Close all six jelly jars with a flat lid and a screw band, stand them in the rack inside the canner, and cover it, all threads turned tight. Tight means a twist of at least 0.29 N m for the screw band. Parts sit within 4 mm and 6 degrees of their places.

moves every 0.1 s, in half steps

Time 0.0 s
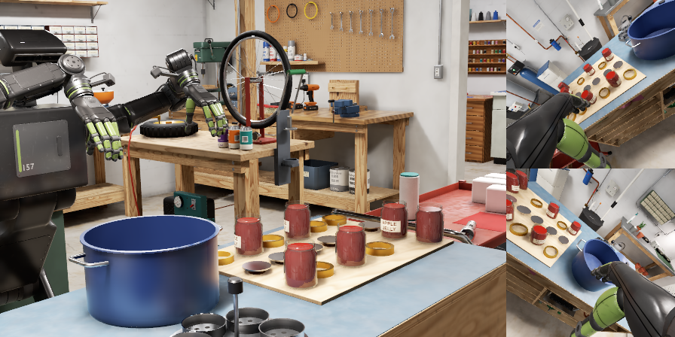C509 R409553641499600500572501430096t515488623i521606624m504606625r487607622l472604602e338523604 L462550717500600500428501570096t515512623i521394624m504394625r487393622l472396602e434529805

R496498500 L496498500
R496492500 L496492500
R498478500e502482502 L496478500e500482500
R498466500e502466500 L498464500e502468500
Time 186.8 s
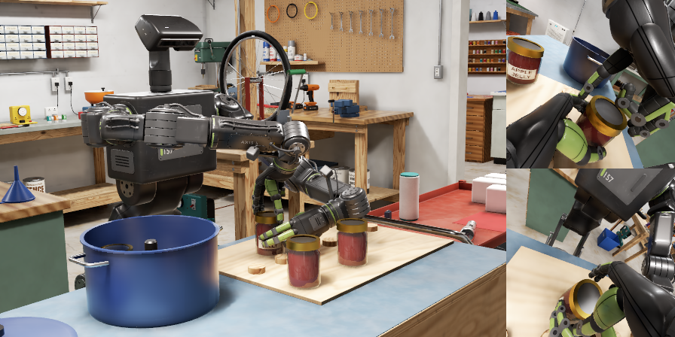C509 R507594645500600499454500589086t515496625i524598626m506597625r491540566l479539559e449536619 L509608645418544536540500591065t515492625i524412625m506412625r490457556l478458550e528582716

hold
Re502524500
Re500538498
R496500502e500538502
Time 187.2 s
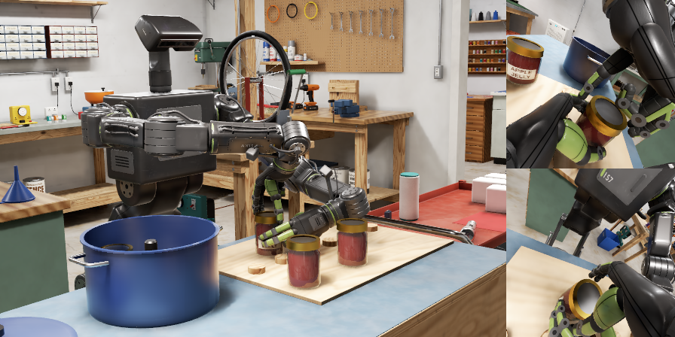C509 R507594645500600500454500589086t515496625i524598626m506597625r491540566l479539559e448541618 L509608645418544537541500591065t515492624i524412625m507412625r490457556l478458550e528582716

Re500538502
R498498502e506536506
hold
hold
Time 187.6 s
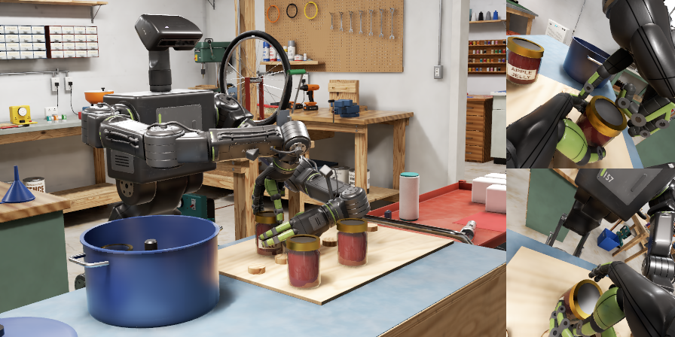C509 R507594645500600499454500589086t515496625i524598626m506597625r491540566l479539559e448547618 L509608645418544537541500591065t515492624i524412625m507411625r490457556l478458550e527581716

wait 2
Ri500499500m500499500
Rt500511500i500489500m500488500
Ri500489500
Rt500510500i500489500m500488500
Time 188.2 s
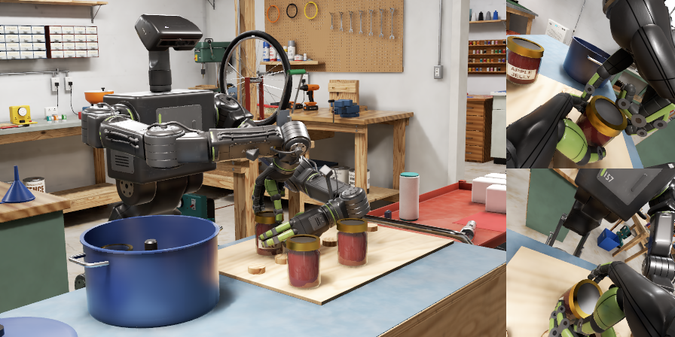C509 R507594645500600499454500589070t515504625i524589626m506589626r491540566l479539559e448547618 L509608645418544537541500591065t515492624i524412625m507411625r490457556l478458550e527581716

Rt500509500i500490500m500495500
Rt500503500i500499500m500497499
Rt501513500i499496500m500493499r499500498l500501498
Rt501522499i499492500m500489498r500500497l501500497
Rt501522499i499490500l501501497
Rt501523498i499488499m500487498r500500497l501501497
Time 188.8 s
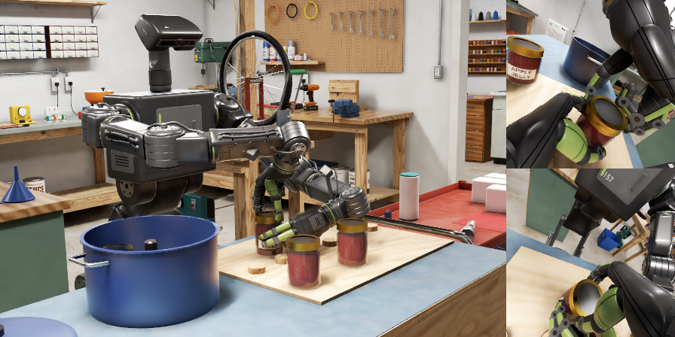C509 R507594645500600499454500589065t515507625i524586626m506587625r490540563l479539556e448547618 L509608645418544537541499591065t515492624i524412625m507411625r490457556l478458550e527581716

Rr500500497
R498498502500508500500l500500498 L498498504498498500500
R498498502500520500500m500487498r500500497l500500498 L498496504498494500500
R498498502500542500500 L498498504500490502500
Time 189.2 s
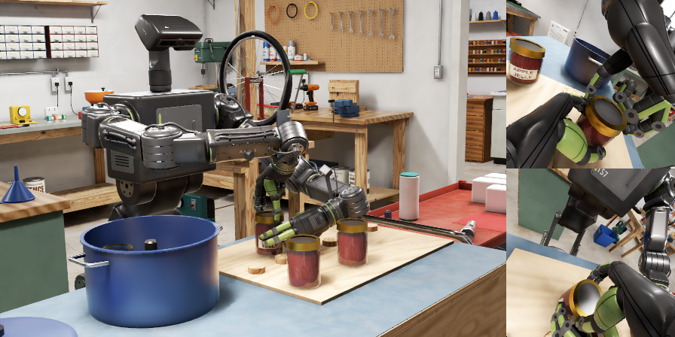C509 R507594646500600499464500593064t514506625i524586625m506586625r490540560l479540554e447547617 L509608645417544534538500593065t515492624i524412625m507411625r490457556l478458550e528583718

R498498502500564498500t502523498r500501497l500501498 L498498504500484502500
R496500502500582498500e431508457 L498498506500478500500e514526547
R498500502500598498500 L498498506500474500500
R498498502500604498500r499501499l500501499 L499498508500474500500
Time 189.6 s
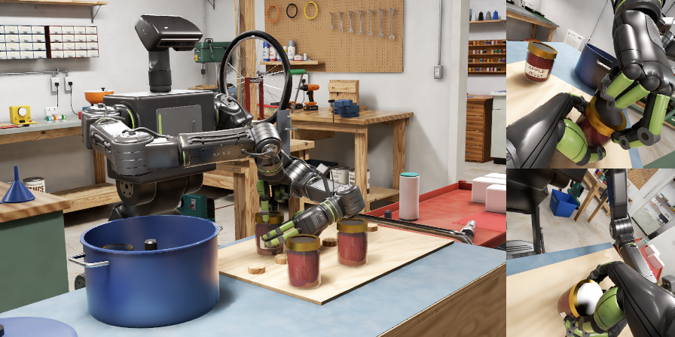C509 R507595646500600499529501596064t514507625i524586625m506586625r491541557l479541552e432549608 L509608645412544520522500598065t515492624i524412625m507411625r490457556l478458550e530588727

R498498504500606498500e421480468 L499498508500474500500
R498498502502598498500e438456477 L496498506498476500500
R498498502502584498500r500501499 L496498506498478500500
R500498500500574498500 L496498504500480500500
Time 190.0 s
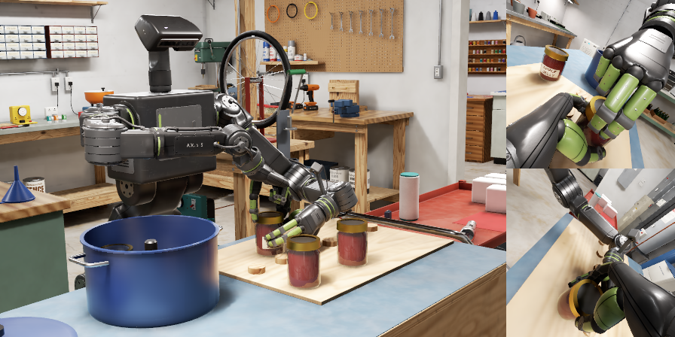C509 R507595646500600499584500555064t514507625i524586625m506586625r490542557l478542551e419542603 L509608645410544504504500600065t515492624i524412625m507411625r490457556l478458550e531593738

R502498500500572500500e492462499 L498498504500482500500
R500498502500572500500 L498498504498482502500
R500498502500572500500 L498498504498482502500
R500498502500576498500 L498498504500480500500
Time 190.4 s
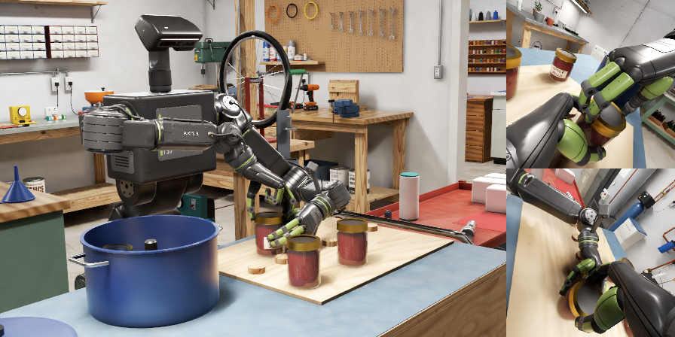C509 R507595646499600500600501503064t515506625i524586625m506586625r490543556l478542551e419536603 L509608645410544492491500600065t515492624i524412625m507412625r490457556l478458550e530596745

R500498500500586498500 L496498504500478500500
R502496500500594498500e562496521 L496498504498476500500
R502496500500602498500 L496498504498474500500e499508540
R502496500500606498500 L496498504500474500500
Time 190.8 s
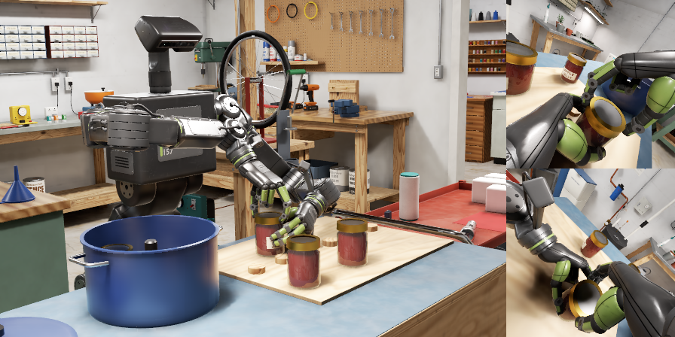C509 R507595646500600500577500436064t515506625i524585625m506586625r490543556l478542551e431536608 L509607646414544475473500596065t514492624i524412625m507411625r490457556l478458550e530598754

R502498500500604498500 L496498504500476500500
R500498500500598500500e580494550 L494500504500480500500
R498496500500586500500t503523498e566476547 L494500502500486500500
R498496502498574500500e554466546 L494498502500492500500
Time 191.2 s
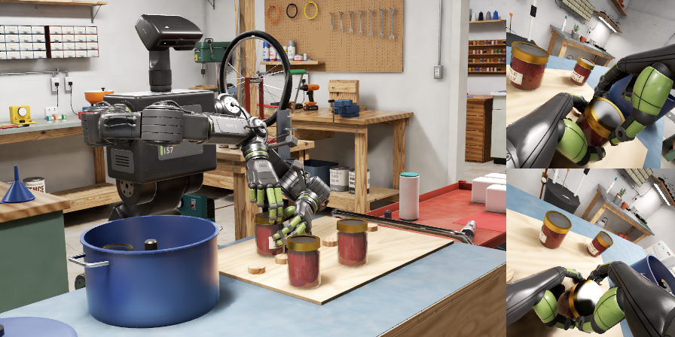C509 R508595646500600500518500402064t514506625i524585625m506586625r490543556l478542551e447535618 L509607646417544464460500592065t514492624i524412625m507411625r490457556l478458550e529599760

R498498500500564500500e543454545 Lt505458490i498521498
R498496500500558500500e535458542
R498496500500556500500e531474536
R498498500502554500500e526482532
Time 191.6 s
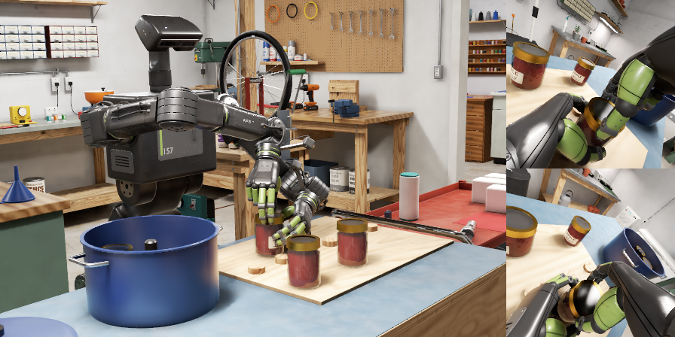C509 R508596646500600499474499404064t514506625i524585625m506586625r490543556l478542551e455527626 L508607646418544464460500591065t515492624i524412625m507412625r490457556l478458550e529599760

R498496500502546500500e520480529
R498496500500536498500
R498496502500524498500
R498496500502514500500t506523498m499487498
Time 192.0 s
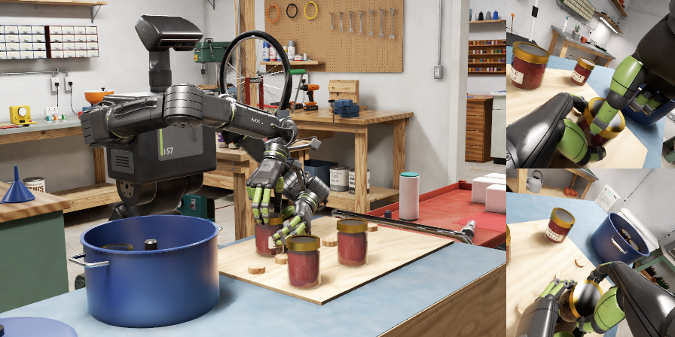C509 R508596646500600499452499413064t513507625i524585625m507587625r490543556l478542551e458525631 L509607646418544464460500592065t515492624i524412625m507412625r490457556l478458550e529599760

hold
R498496500500502500500
hold
hold
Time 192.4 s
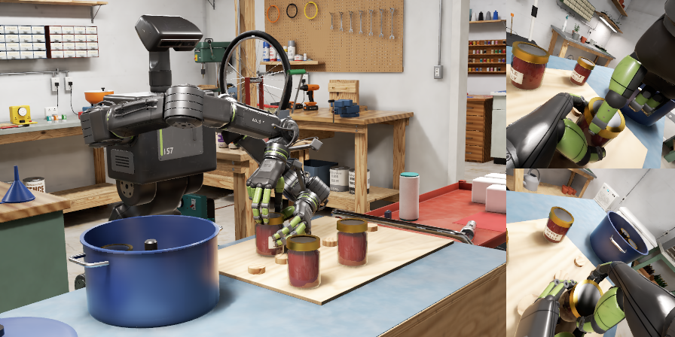C509 R508596645499600499451499413064t513507625i524585625m506587625r490543556l478542551e459525631 L509607646417544464460500592065t515492624i524412625m507411625r490457556l478458550e529599760

R496496500500498498500t505516499i499493500m500490499e500492502
R496494500500490498500t502505500i500498500m500497500e498480504
R498490500500472500500t500499500i500501500m500501500e492468503
R498486500500450500500t499497500i500503500m500503500e481466491
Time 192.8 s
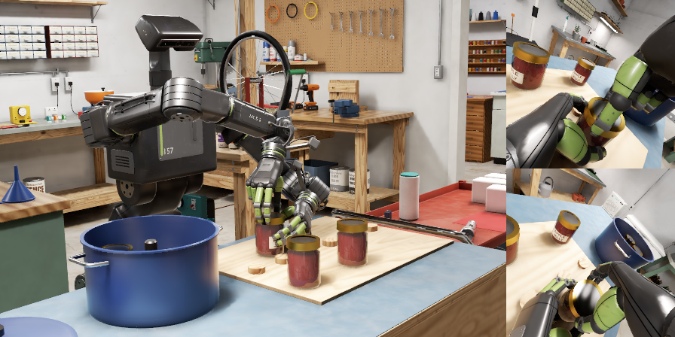C509 R508595645500600499465499406067t515505625i524587625m506588626r490543556l478542551e458521631 L509607646418544464460500591065t516492625i524412625m507412625r490457556l478458550e529599760

R496484500500426500500t498495500i500506500m500506500r500500501e466474472
R496488500500406502500t499489500i500512500m500511500r500499504l500500503
R496496500500396502500t501493500i500509500m500508500l500498505
R498500498500394500500r500498507l500499503
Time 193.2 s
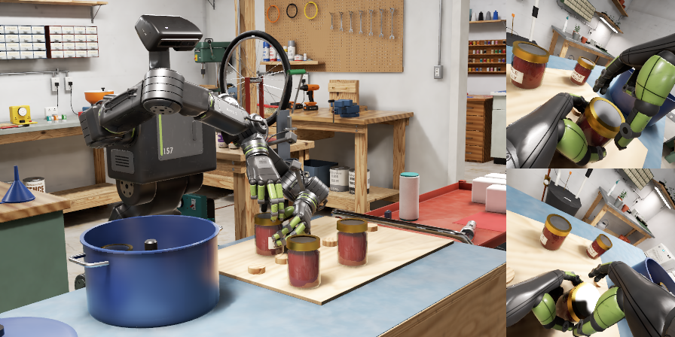C509 R508593646500600499536499407087t514496625i524598625m506598626r490541560l478541555e448516623 L508608646418544464459500591065t515492625i524412625m507412625r490457556l478458550e529599760

R498504500500402500500i499500500l501498505e430496449
R496508500500418500500r500499505
R496508500500440500500r500500502
R498506500500462500500r500500502l500500502
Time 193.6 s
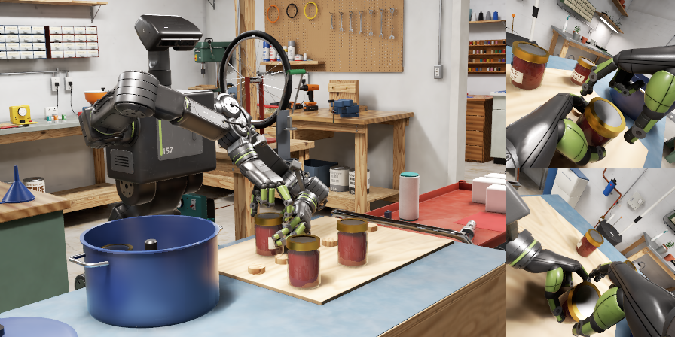C509 R508595645500600499580499440086t514496625i523598625m506598626r490540565l479539559e435517614 L508608646418544464459500591065t515492625i524412625m507412625r490457556l478458550e529599760

R498504500500482500500l500500501
hold
hold
R498498502
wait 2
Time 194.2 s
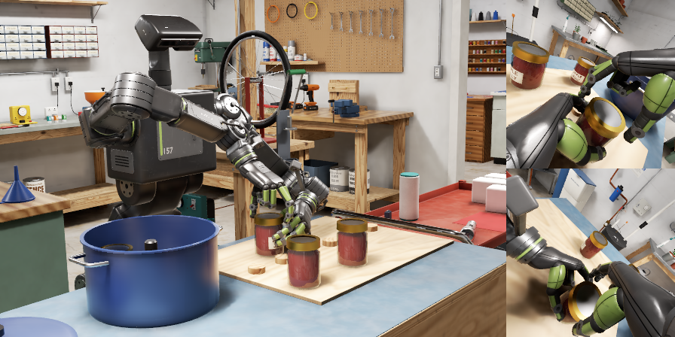C509 R508595645500600499583499444086t514496625i523598625m506598626r490540566l479539559e433517612 L508608646418544464459500591065t515492625i524412625m507412625r490457556l478458550e529599760

R494498502502500500500t501511500i500488500m500489500
R492498505502500502500
R492498505t500510500i500489500m500489500
R496496502500502500500t500509500i500491500m500489500
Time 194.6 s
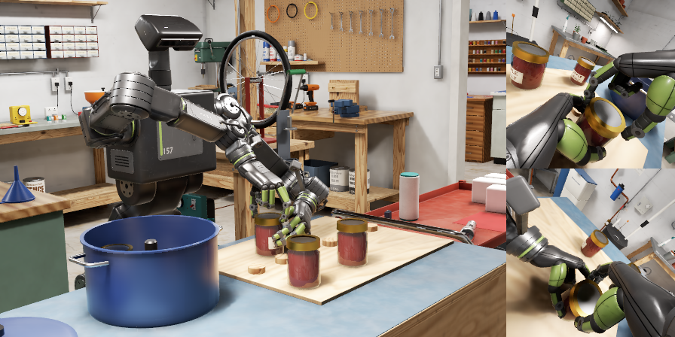C509 R507595646499600500583501444067t515506625i524587625m506588626r490540566l479539559e433517612 L508608646418544464459500591065t515492624i524412625m507412625r490457556l478458550e529599760

R498496500500508500500t500502500i500498500m500498500
R498498500500514500500t501511500i500494500m500495499r500500497l500500498
R498498502500526500500t502521499i499491500m500491498e523494514 L500498502
R496498500500540500500t503523498i499490500m500489498r500500497l501500497
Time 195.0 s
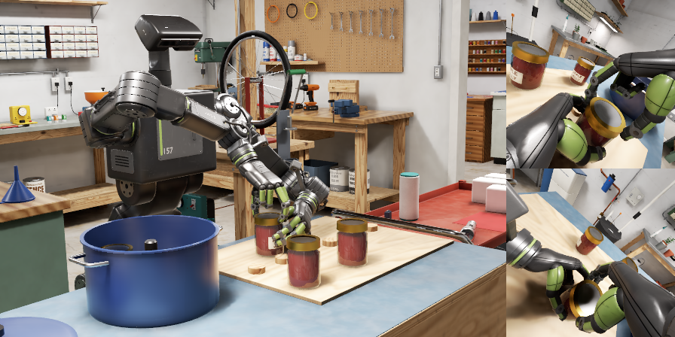C509 R507595646499600500574501432064t513507625i525586626m507588626r490540564l478539558e435517614 L508608646418544464460500592065t515492624i524412625m507411625r490457556l478458550e529599760

R498498500500550500500t504523498i498488499m499487498r500500497
R498498498500558500500t507523498r500500497l501501498
R496498498500562500500t511523498m498486498r500500497l501501498e544502531
R498496500500560500500t514523498m499488498r500500497l500500498
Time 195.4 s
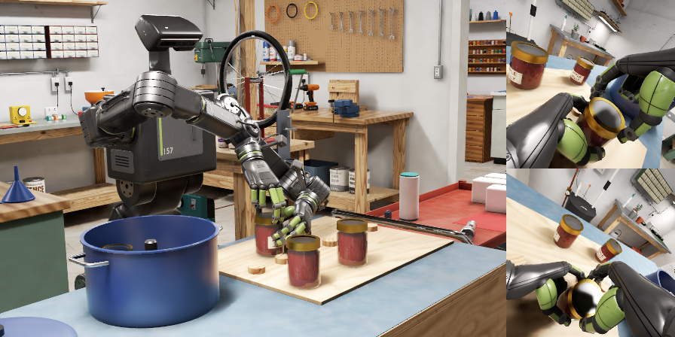C509 R507595646500600500540501408063t507508624i526586625m507587625r490540561l479540555e444517619 L508607646417544465461500592065t513491624i524412626m507411625r490457556l478458550e529599760

R498496500500554500500t516523498i496488499l500500498
R500498502500548500500t518523498i496486499r500501497l500500498
R502500502500536500500
R504500502500522500500t519521498i497485499m499495500l500501498
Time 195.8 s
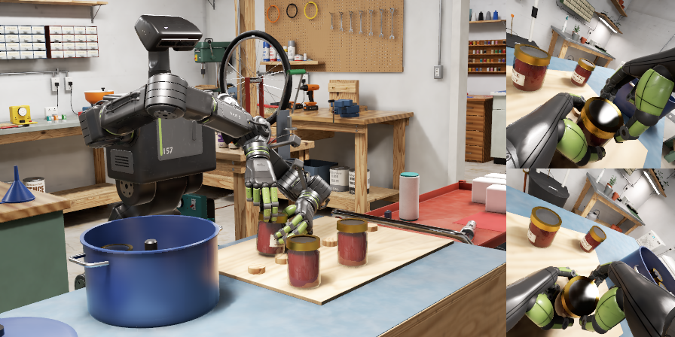C509 R506595646499600500510500401056t508511624i524585625m506580624r490541558l479540553e450519624 L510607646417543464460500592065t514491624i524412625m507411625r490457556l478458550e529599760

R504502502500512498500 Lt506459490i497522498m499523496
Rt519520498m499497500r499501499
hold
R506502500
Rt513515499i498489499m500498499r500501499l500501499
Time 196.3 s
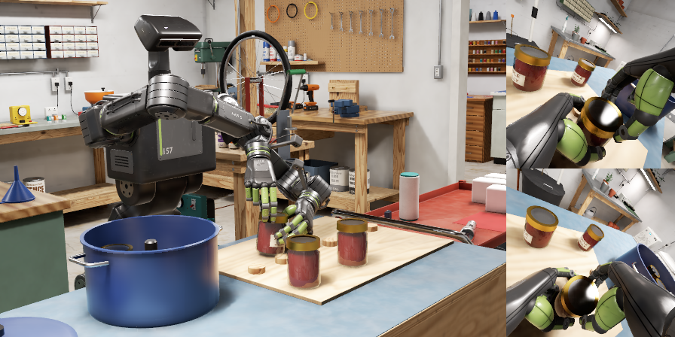C509 R506595646499600500508500400055t509512624i523585625m505579625r490542557l478541552e451519624 L510607646417543464460500592065t515491624i523412625m507411626r490457556l478458550e529599760

R504500502t505505500i499496500m500499500r501500500l500501500
R504498502500498498500t500499500i500501500m500501500l500499500
R504496502500490498500t501496500i500503500m500503500r500499501l500499501
R504494502500480498500t502494500i500505500m500505500e492490497
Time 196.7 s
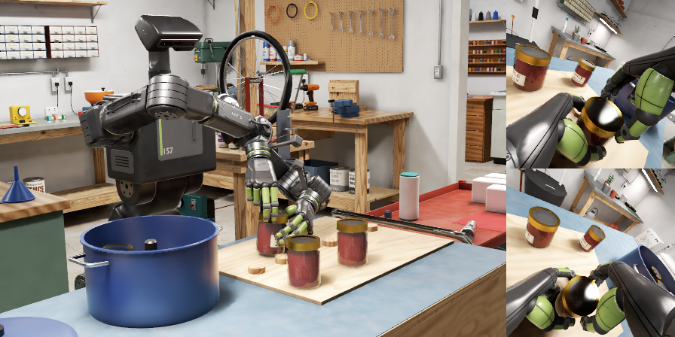C509 R506595645499600500511500401060t507510624i523588625m505582625r491541557l478541552e450519624 L510607646418543463460500591065t516491624i523412625m506411626r490457556l478458550e529599760

R502494502500474498500t505484500i500513500m501517500r499499504l501499504
R498498504500474500500t507484500i500513500m502518500l501499503
R498502502500480500500t506489500i500507499m502515499
R498504500500486500500t504498500i500498500m501503500r500501504l500499504
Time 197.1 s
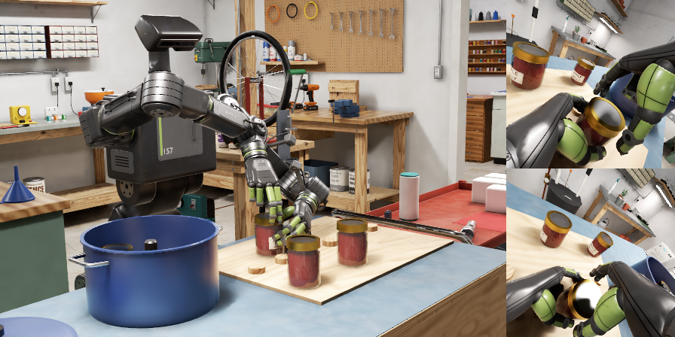C509 R507595646499600500528500404092t514494624i523601625m506601625r490540561l479540555e447518622 L509608646418544464460500591065t516491624i523412625m506411626r490457556l478458550e529599760

Rt501503500m500497500
Rt500503501r500501503l500500504
Rr500500502
Lt502459490i499522498m500522496
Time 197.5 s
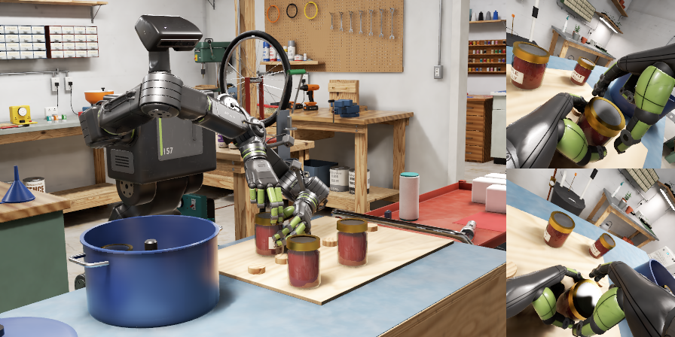C509 R507595646499600500531500405086t515496625i523598625m506598625r490541565l478539559e447518622 L508608646418544464459500591065t517492624i523412625m506412626r490457556l478458550e529599760

Rt501506500i500494500m500493500r500499502
R498500500500500498500t500511500i500488500m500487500
R500500498i501488500
Rt500510500i501489500m500488501
